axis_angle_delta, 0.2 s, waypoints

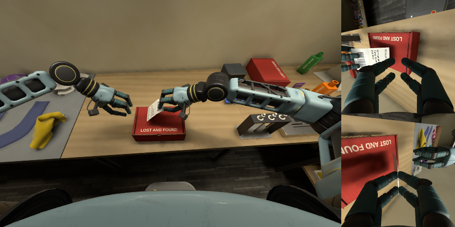R 436 28 189, 19 77 -60, 3 61 79, 0, tips 18 -6 130, 19 5 130, -19 6 130, -19 -5 129. L 426 179 169, 1 -57 -82, -1 82 -57, 12, tips 19 14 131, 19 -14 131, -19 -14 131, -19 13 131. Base. Head -1 56. Camera 124 0 584, 55 -1 -83, -1 -100 0

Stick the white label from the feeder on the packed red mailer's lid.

right position: 0.1 -0.1 -1.0; thumb: 0.0 2.1 -1.3; index: 0.0 -3.3 -2.7; middle: 0.0 -3.4 -2.7; ring: 0.0 3.0 -2.3
left position: 0.2 -1.8 -0.9; gripper: 1.2; thumb: 0.0 0.0 0.0; index: 0.0 -0.1 0.1; middle: 0.0 0.0 0.0; ring: 0.0 0.0 0.0
base: 0.0 0.0 0.0
